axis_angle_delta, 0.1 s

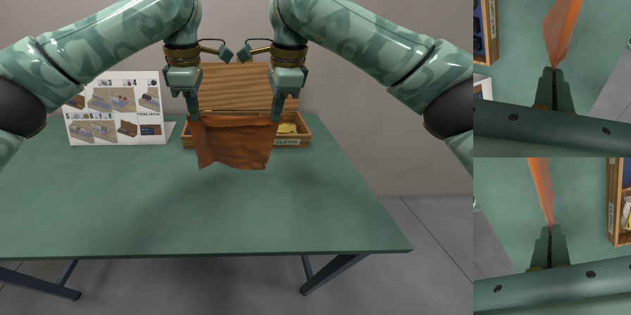R 549 -98 1127, 6 1 -100, 100 1 6, 2. L 552 104 1126, 4 1 -100, -100 0 -4, 3. Base. Head 0 43. Camera 163 0 1342, 73 0 -68, 0 -100 0

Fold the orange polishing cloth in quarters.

right position: 3.0 0.5 -0.5; rotation: 0.00 -1.00 0.00 2.0; gripper: 0.1
left position: 2.9 0.9 -0.5; rotation: 0.24 -0.97 0.00 2.0; gripper: 0.2
base: 0.0 0.0 0.0
head: 0.1 0.0
